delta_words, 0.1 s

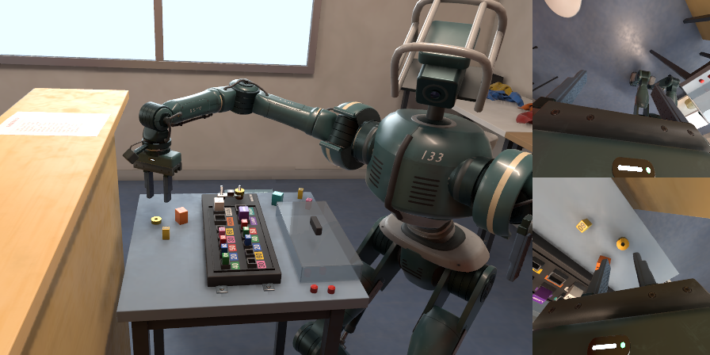R -241 539 1049, 0 100 0, -94 0 34, 40. L 411 359 483, 0 100 0, -66 0 75, 110. Base. Camera 620, 3 41 91, 100 -6 0

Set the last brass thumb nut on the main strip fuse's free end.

R left 8 down 20 near 4 ccw 8 L right 0 B500500500
